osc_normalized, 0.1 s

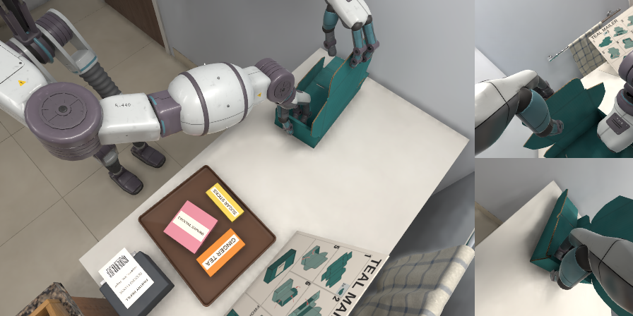R 776 223 28, 24 -24 -94, 26 95 -18, 4, tips 16 45 151, 29 67 151, 6 71 151. L 822 337 260, 27 -7 -96, -92 27 -28, 50, tips 21 -23 153, 30 -94 155, 6 -94 154. Base. Camera 914 -289 820, -25 37 -89, 83 55 0

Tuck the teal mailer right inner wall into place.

[0.011, 0.006, 0.012, 0.025, -0.001, 0.007, 1.00, -0.022, -0.075, 0.025, 0.000, 0.035, 0.010, 0.000, 0.013, 0.003, 0.000, 0.000, 0.000, 0.000, 0.000, 0.000, 0.16, 0.000, 0.000, 0.000, 0.000, 0.000, 0.000, 0.000, 0.000, 0.000, 0.000, 0.000, 0.000]
